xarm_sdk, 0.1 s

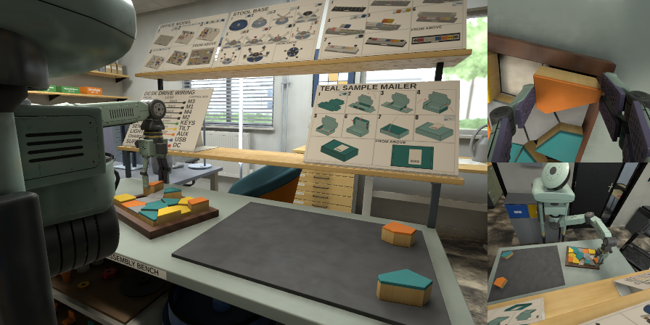R 701 309 70, 0 1 -100, 100 -5 0, 68. Base. Camera 11 -396 310, 87 45 -18, 46 -89 1
arm.set_servo_cartesian([700.8, 308.8, 70.2, -179.9, -0.3, 86.8])
arm.set_gripper_position(479)
base.move(0.0, 0.0, 0.0)

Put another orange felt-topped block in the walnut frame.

arm.set_servo_cartesian([700.8, 309.0, 62.4, -180.0, -0.3, 86.8])
arm.set_gripper_position(413)
base.move(0.0, 0.1, 0.0)
